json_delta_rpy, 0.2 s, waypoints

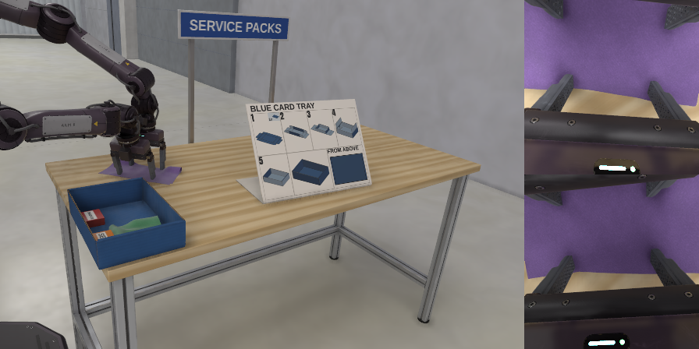R 520 25 16, 20 20 -96, 71 -70 0, 104. L 577 88 16, 0 0 -100, -71 70 0, 101. Base. Camera 141 -1214 533, 54 76 -37, 83 -55 7

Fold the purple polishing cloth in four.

{"right": {"position": {"x": -0.4, "y": -0.2, "z": -1.8}, "rotation": {"roll": -0.1, "pitch": 0.0, "yaw": 0.0}, "grip": 0.95}, "left": {"position": {"x": 1.0, "y": 0.7, "z": -4.3}}, "base": {"forward": 0.0, "left": -0.2, "turn_left": 0.0}}
